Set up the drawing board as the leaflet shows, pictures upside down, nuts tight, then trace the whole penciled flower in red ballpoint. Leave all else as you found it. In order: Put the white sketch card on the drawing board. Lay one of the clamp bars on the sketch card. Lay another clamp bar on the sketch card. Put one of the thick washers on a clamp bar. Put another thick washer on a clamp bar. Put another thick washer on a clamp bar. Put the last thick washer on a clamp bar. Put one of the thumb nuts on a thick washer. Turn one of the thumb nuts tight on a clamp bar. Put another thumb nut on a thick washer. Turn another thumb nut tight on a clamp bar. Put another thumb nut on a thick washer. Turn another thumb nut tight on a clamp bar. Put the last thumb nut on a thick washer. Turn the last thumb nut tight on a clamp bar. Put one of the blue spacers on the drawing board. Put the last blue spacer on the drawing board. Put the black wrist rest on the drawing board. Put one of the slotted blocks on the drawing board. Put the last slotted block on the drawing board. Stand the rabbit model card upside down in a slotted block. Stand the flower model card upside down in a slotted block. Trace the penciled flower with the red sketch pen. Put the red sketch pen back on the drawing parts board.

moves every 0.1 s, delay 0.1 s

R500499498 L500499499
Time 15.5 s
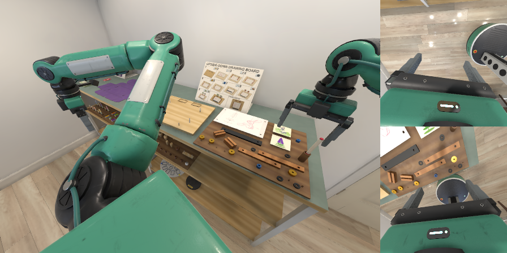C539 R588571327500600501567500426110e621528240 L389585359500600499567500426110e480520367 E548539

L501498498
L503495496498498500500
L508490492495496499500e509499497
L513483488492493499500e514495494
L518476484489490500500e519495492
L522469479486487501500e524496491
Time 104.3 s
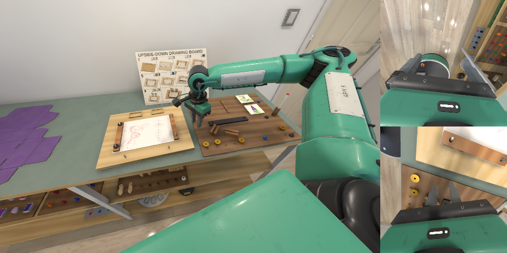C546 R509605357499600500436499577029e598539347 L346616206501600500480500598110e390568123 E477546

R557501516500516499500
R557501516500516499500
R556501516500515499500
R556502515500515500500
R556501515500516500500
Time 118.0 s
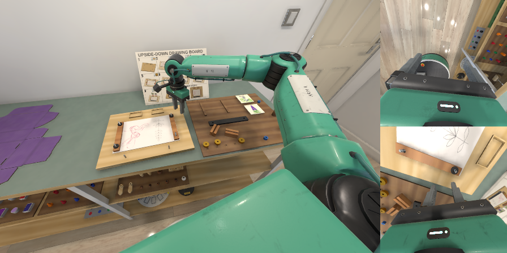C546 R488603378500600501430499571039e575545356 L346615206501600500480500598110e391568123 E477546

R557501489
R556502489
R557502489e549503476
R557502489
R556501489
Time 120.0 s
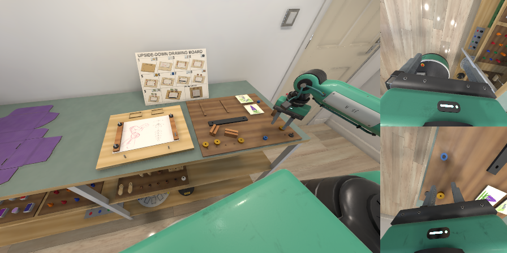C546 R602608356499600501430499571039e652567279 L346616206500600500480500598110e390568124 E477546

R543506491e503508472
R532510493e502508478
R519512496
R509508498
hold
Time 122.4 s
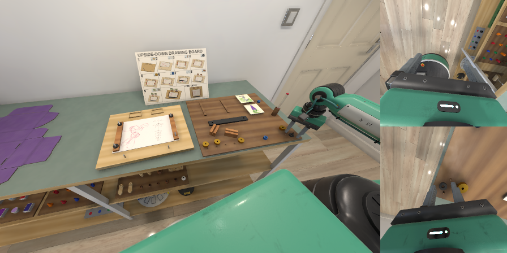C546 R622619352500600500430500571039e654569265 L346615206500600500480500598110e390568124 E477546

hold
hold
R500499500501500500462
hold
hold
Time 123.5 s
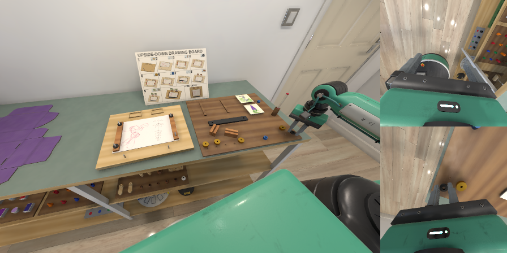C546 R622615352500600501430499571022e654570265 L346615206500600500480500598110e389568124 E477546

R462471498499498500500e499496520
R450483498500497500500e498493525
R444493498500497500500e497492529
R443498498500497501500e495492532
R443500498500497501500e492490537
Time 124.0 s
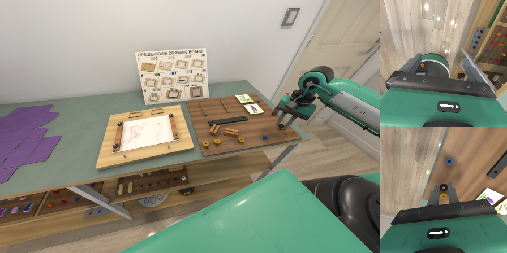C546 R602604351500600501427499568022e653567276 L346615206500600500480500598110e390568124 E477546

R443500497499497501500
R442500497499497501500
R442500498500497500500
R443500498500497500500
R443500497500496501500
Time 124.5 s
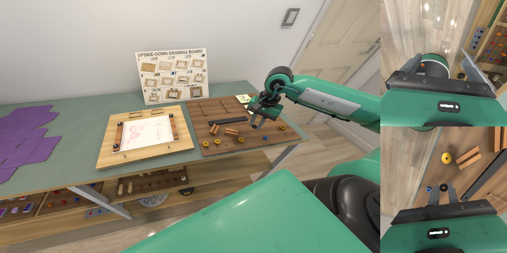C546 R568604350500600501423500564022e647561298 L346615206500600500480500598110e390568124 E477546

R444499497e471485548
R443499497500497501500e467483549
R443499498500497501500e460482549
R443500497500497500500
R444500497501497501500
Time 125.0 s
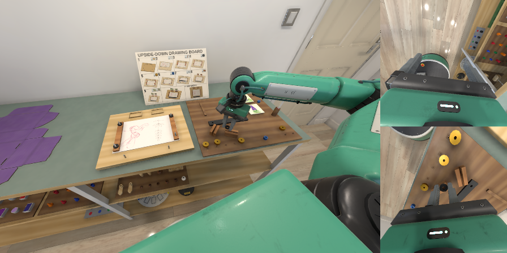C546 R538604349500600500420500559022e630552325 L346615206500600500480500598110e390568124 E477546

R443499497501496501500
R444499497500497501500
R444499498500497501500e444490533
R444500498500497501500e443491529
R446500497500497500500e444493525
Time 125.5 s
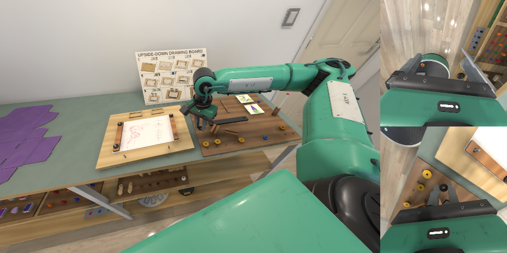C546 R507604348500600501416499554022e603546346 L346615206500600500480500598110e390568124 E477546

R450500497500497501500e448495519
R455501498500497501500
R466504498
R478505499501499501500
R490503500
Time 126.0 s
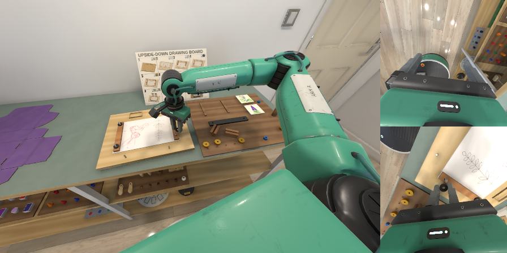C546 R484606347500600500414500551022e577544356 L346616206501600500480500598110e391568123 E477546

hold
hold
R502500499
hold
hold
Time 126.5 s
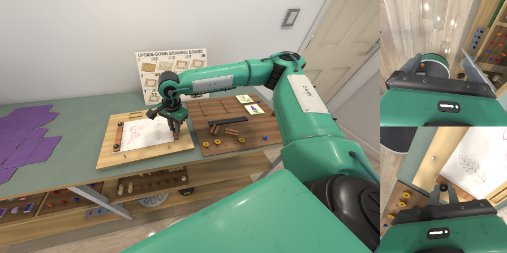C546 R482607347499600501414499550022e574545357 L346616206500600500480500598110e390568123 E477546

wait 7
R502499500
hold
hold
hold
R501500499
R501502499
R501504499
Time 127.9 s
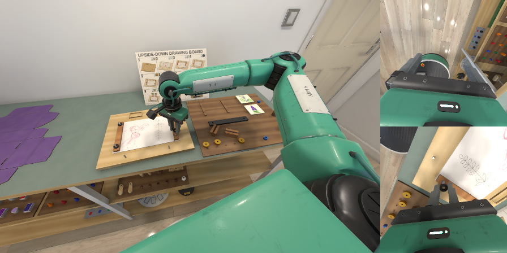C546 R482607347499600501414499550022e574545357 L346616206500600500480500598110e390568124 E477546

R501505499
R501505499
R501505499
R501505499
R502504499499500500500
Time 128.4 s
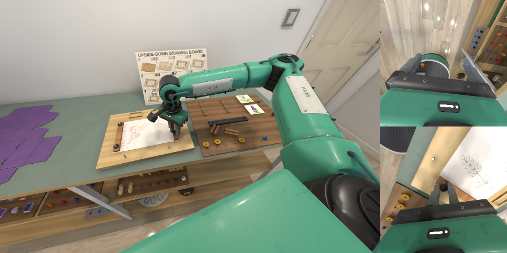C546 R482610347499600501414499550022e574546357 L346616206500600500480500598110e390568124 E477546

R502504500
R501505500500500500500
R501505499
R501505499
R501505500
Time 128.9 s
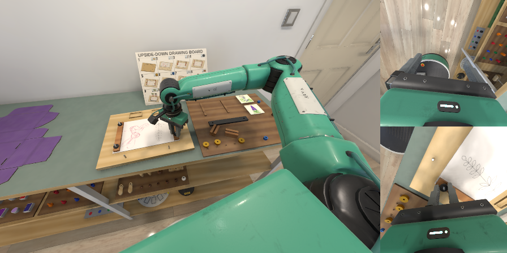C546 R482612347499600500414499550022e574548357 L346616206500600500480500598110e390568123 E477546

R501505500
R501503500
hold
hold
R501500499500500500512
hold
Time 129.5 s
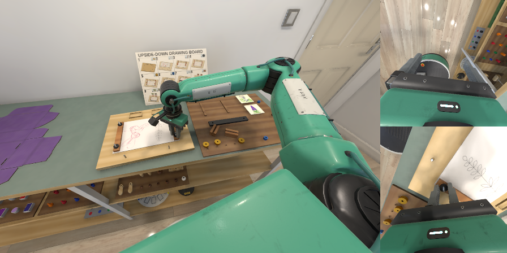C546 R482614347499600501414499550022e574549357 L346616206500600500480500598110e390568124 E477546

hold
hold
R501494500
R501486500
R508478499500496500510
R519474498500488500500
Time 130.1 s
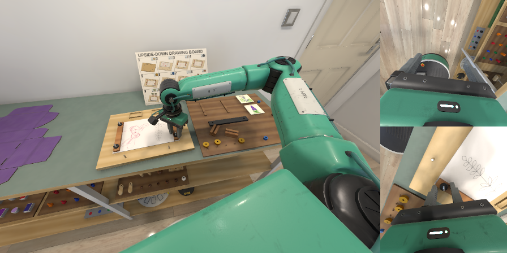C546 R482612347500600500414499550034e574548357 L346616206500600500480500598110e390568123 E477546

R531479498500480500500
R541488498500474500500e541498488
R547496497500471500500e546502484
R549501496500469500500e547506481
R548502496500469500500e547507478
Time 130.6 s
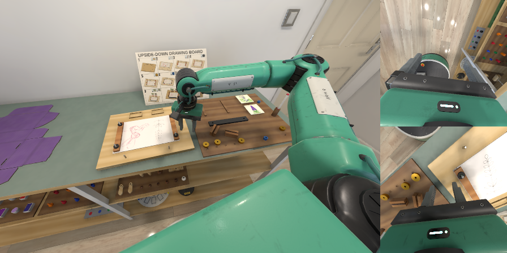C546 R499604346499600501401499515044e591546352 L346616206500600500480500598110e390568123 E477546

R548502497500469500500
R548502496500469499500
R548502496499469499500
R548503497499469500500
R548503497500469500500
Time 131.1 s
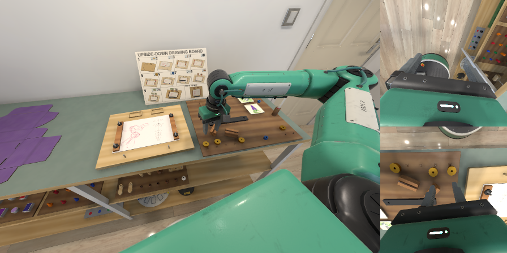C546 R524605344499600500409500459044e616550338 L346615206501600500480500598110e390568124 E477546

R548502496500469500500
R548502496500469499500
R544504497500471499500
R538505497500474500500
R530507497500480500500
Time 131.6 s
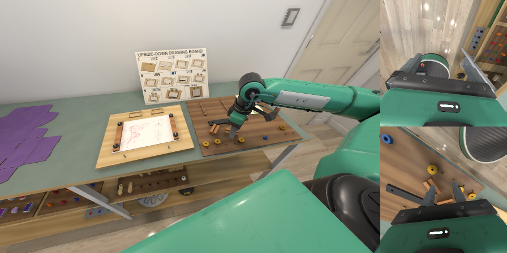C546 R548607343499600500444500417044e637557316 L346615206500600500480500598110e390568124 E477546

R521508498500487500500
R511507499500493499500
R504503499500497499500
R501500499500499500500
hold
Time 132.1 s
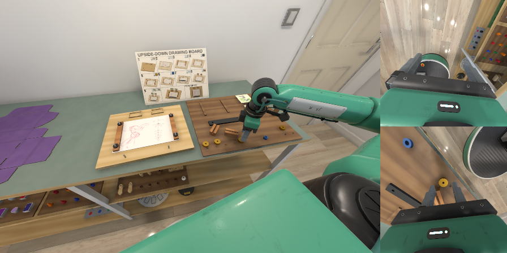C546 R558610342500600500464500407044e643559306 L346615206500600500480500598110e390568124 E477546

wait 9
R500500499
hold
hold
R500499500
R500500500
R500506500
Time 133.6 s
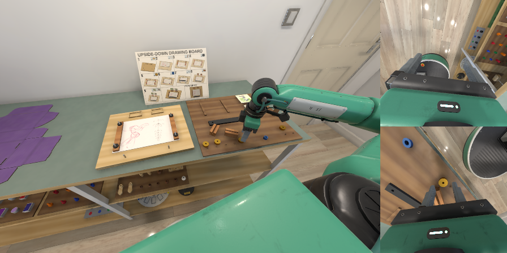C546 R558610342500600500464500407044e643559306 L346615206500600500480500598110e390568124 E477546

R500512499
R500516499
R500517499
R501514499
R501509499
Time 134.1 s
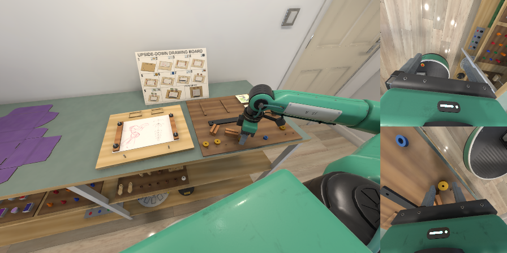C546 R558617342500600500464500407044e643560306 L346615206500600500480500598110e390568124 E477546

R500504499
R500501500500500500460
R501500500500500500460
R501499499500500500462
hold
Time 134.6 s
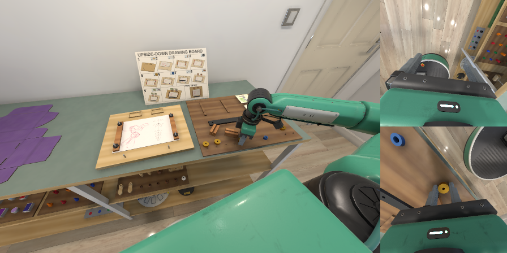C546 R558619342500600500464500407028e643560306 L346615206500600500480500598110e390568124 E477546

R500498499
R500489500
R499478500501499500500
R491468501501495500500
R480463502500489500500e486490523
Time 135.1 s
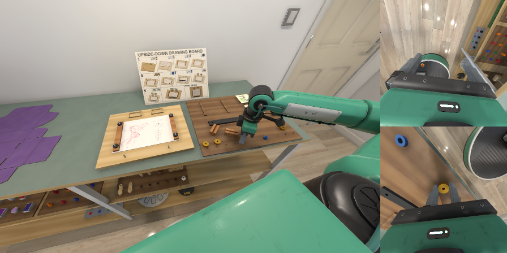C546 R558616342500600500465500406028e643560306 L346615206500600500480500598110e390568124 E477546

R465470505499480500500e475485539
R453482507500473500500e464482549
R446492508500470500500
R444497508500470500500
R444500508500469501500
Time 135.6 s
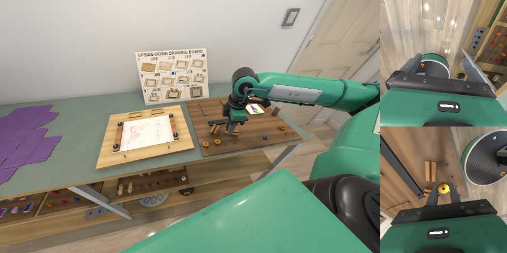C546 R538603345500600500502500400028e628553327 L346615206500600500480500598110e390568124 E477546

R445500508500469501500
R445499508500469501500e449491535
R445499508500469501500
R445499508501469501500
R445500508501469501500
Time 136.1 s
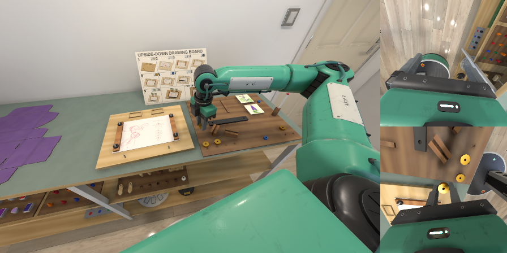C546 R508603350500600500556500417028e600548348 L346615206500600500480500598110e390568124 E477546

R445500508500469501500
R445499508500469500500e444498516
R445499508500469500500e444497512
R446499509501469501500
R446499509501469501500
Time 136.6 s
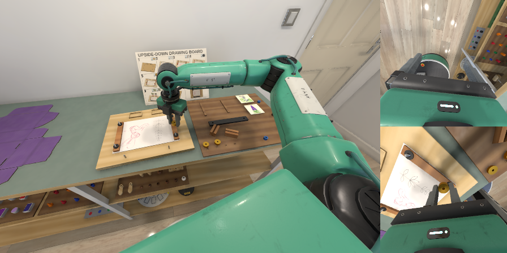C546 R478603354501600500592499462028e570547358 L346616206500600500480500598110e390568123 E477546

R446499509500469501500
R446499509500470501500
R446500509500470501500
R445499509501469501500
R445499509501469501500
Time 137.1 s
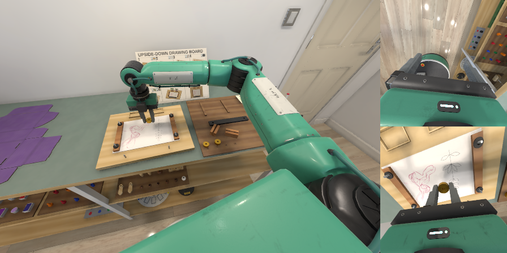C546 R449603359501600500598500518028e541549358 L346615206500600500480500598110e391568123 E477546

R447499509501469501500
R449499509500470501500
R453500508500473501500
R460502507501477501500
R471503506501483501500
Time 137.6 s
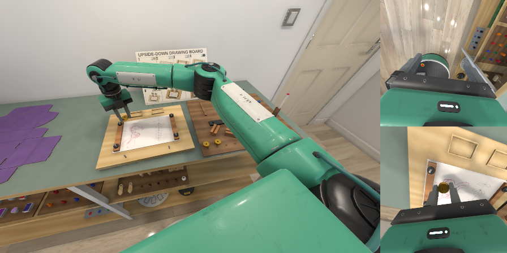C546 R421603363500600499574500567028e512551349 L346615206500600500480500598110e391568123 E477546

R482504505501489501500
R492502504501495501500
hold
R502499501500500500500
hold
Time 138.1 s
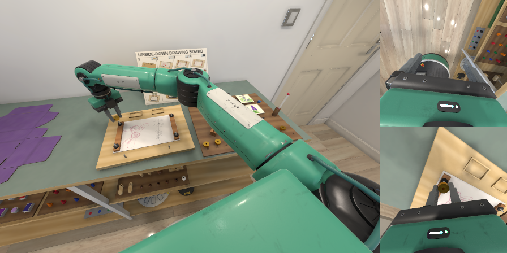C546 R411605365500600501561500579028e502553344 L347615206500600500480500598110e391568123 E477546

hold
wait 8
R502498499
hold
R502498500
hold
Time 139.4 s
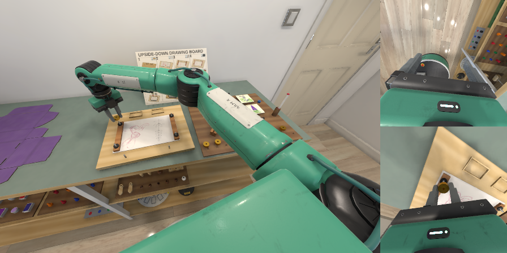C546 R411605365500600500561500579028e502553344 L347615206500600500480500598110e391568123 E477546

hold
hold
R502501499
R502503498
R502504499
R502504499
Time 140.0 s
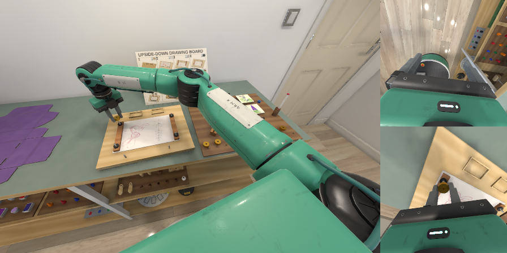C546 R411605365500600500561500579028e502553344 L347615206500600500480500598110e391568123 E477546

R502504499
R501504499
R501503499
R501503499
R501503499
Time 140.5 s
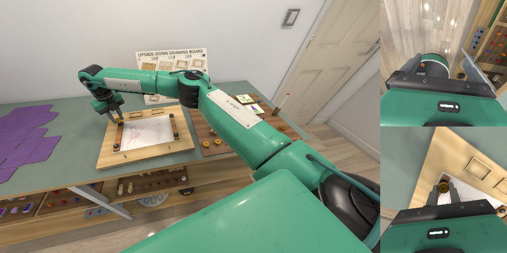C546 R412608365500600500561500579028e502554344 L347615206500600500480500598110e391568123 E477546

R502505499
R502505499
R502504499
hold
R502498499
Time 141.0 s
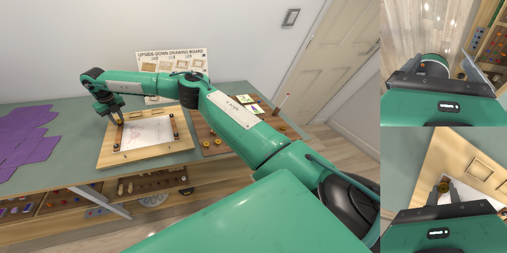C546 R411611365500600501561500579028e503556344 L347615206501600500480500598110e391568123 E477546

R502498499500500500500
hold
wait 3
R502499499500516500500
R502499499500533500500
R502499499500546500500
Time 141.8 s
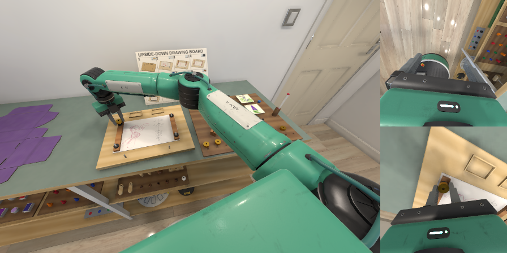C546 R411611365500600501572500569028e503556344 L347615206500600500480500598110e391568123 E477546

R501499499500554500500
R501499499500558499500
R501499499500559500500
R501499499500559500500
R501499499500560499500
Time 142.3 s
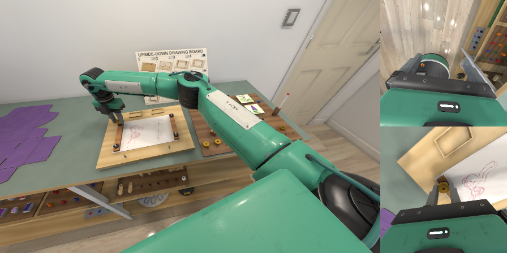C546 R411611365500600500597500476028e502555344 L347615206500600500480500598110e391568123 E477546

R501499500500559500500
R501499500500559500500
R501499500500559500500
R501499500500559500500
R501499500500559500500
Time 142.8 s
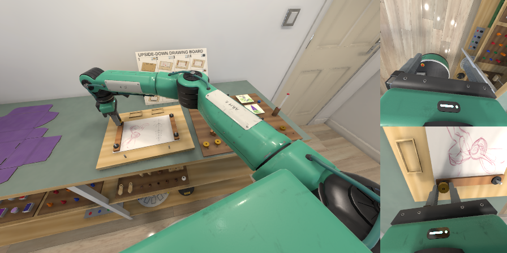C546 R411611365500600500524500403028e502555344 L347615206500600500480500598110e391568123 E477546

R501499500500559500500
R502499501500559500500
R502499501500559500500
R502499501500559500500
R502499501500559500500
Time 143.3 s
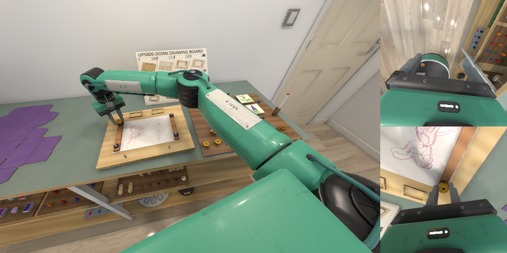C546 R411611366499600501433500426028e502554344 L346615206500600500480500598110e391568124 E477546

R502499500500559500500
R502499500500559500500
R503499500500559500500
R503499500500559500500
R503499500500559500500
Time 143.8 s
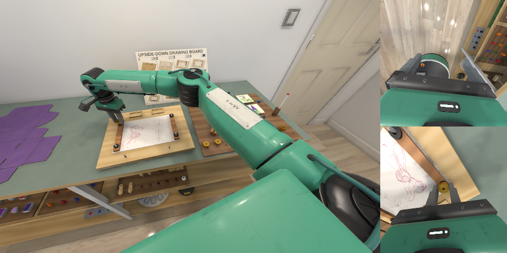C546 R411611366499600501406499534028e502553344 L347615206501600500480500598110e391568124 E477546

R503499499500558500500
R503499499500551500500
R502499499500540500500
R502499499500523500500
hold
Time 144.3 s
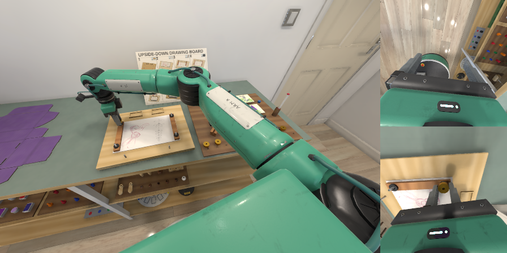C546 R412611365499600501463499593028e503552344 L347615206501600500480500598110e391568123 E477546

hold
R503499500500500500500
hold
R501499499
hold
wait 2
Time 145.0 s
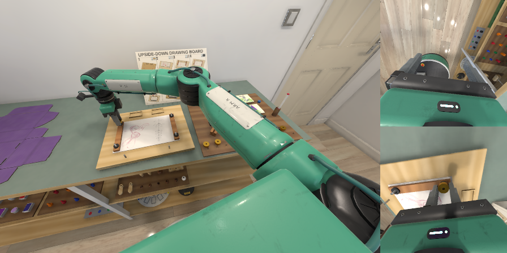C546 R411611365499600501471499596028e502552344 L347615206500600500480500598110e391568123 E477546

R502499499500500500510
R502499499500500500508
R501499500500499500500
R501499500500487500500
R502499499500471500500
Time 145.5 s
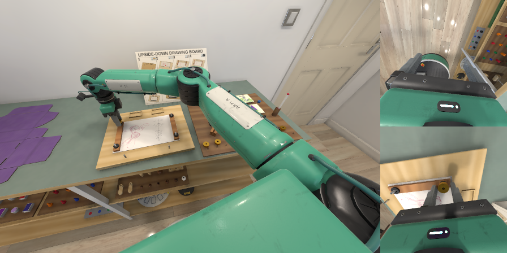C546 R411611365499600501469499595036e502552344 L347615206500600500480500598110e391568123 E477546

R502499499500457500500
R501499500500447500500
R501499500500442500500
R501499499500441501500
R501499499500441501500
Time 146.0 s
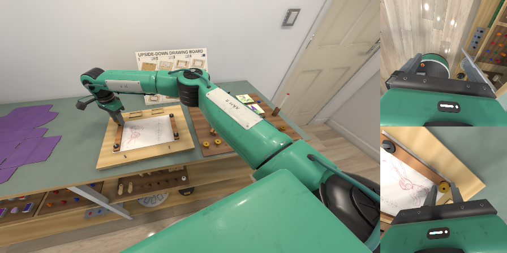C546 R412611365500600500411500546036e502553344 L347615206500600500480500598110e391568123 E477546

R501499499500441500500
R501499499500440500500
R501499499500440500500
R502499500500441501500
R501499500500441501500
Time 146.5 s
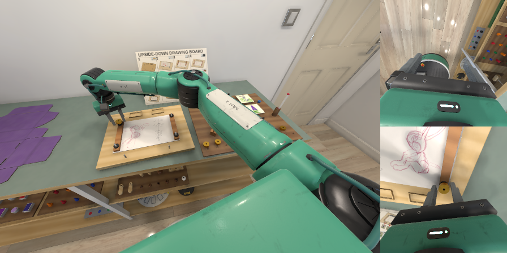C546 R411611365500600500425500433036e502554344 L347615206500600500480500598110e391568123 E477546

R501499500500441501500
R501499499500441500500
R501499499500441500500
R501498499500441500500
R501498499500441501500
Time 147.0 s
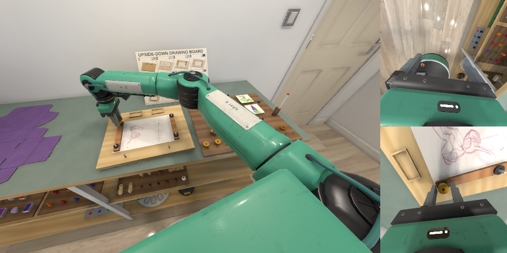C546 R411611365500600500514500401036e502555344 L347615206500600500480500598110e391568123 E477546

R501499500500441501500
R501499500500441500500
R501499499500441500500
R501499499500441500500
R502499500500441500500
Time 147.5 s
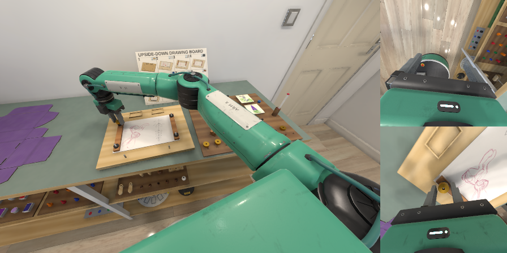C546 R411611365500600500597500477036e502556344 L347615206501600500480500598110e391568123 E477546

R501499499500441500500
R501499499500441500500
R501499499500448500500
R501499500500457500465
R501499500500473500500
